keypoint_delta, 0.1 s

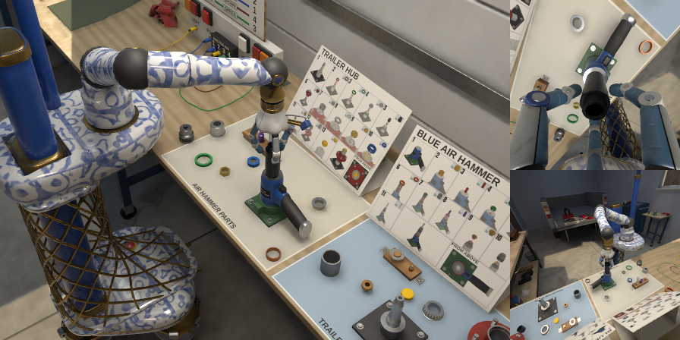R 51 1013 1168, 2 100 1, -77 2 -64, 48, tips 0 -31 146, 28 17 146, -29 15 147. Base. Camera 1231, 0 68 73, 100 0 0

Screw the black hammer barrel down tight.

R500500500477501523524501476t500499500i500500500m500500500 B500500500
